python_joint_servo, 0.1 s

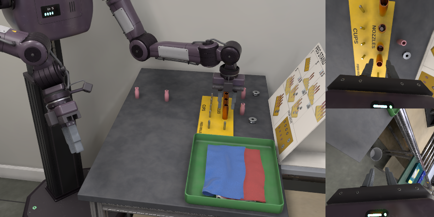R joints 101 46 -117 107 -52 -26 56, 574 -193 1003, 53 0 -85, 85 0 53, 31. L joints 25 11 16 73 16 -101 97, 547 422 901, 0 0 -100, 75 66 0, 37. Torso joints 820. Base. Camera 1357 -510 1604, -68 53 -51, 62 79 -1
right.servo_j([1.762, 0.802, -2.049, 1.863, -0.904, -0.449, 0.969])
right.gripper.move(0.031)
left.servo_j([0.442, 0.193, 0.280, 1.282, 0.275, -1.759, 1.692])
left.gripper.move(0.037)
torso.move(0.820)
base.move(0.000, 0.000, 0.000)

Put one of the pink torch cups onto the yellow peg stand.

left.servo_j([0.449, 0.205, 0.268, 1.316, 0.280, -1.806, 1.695])
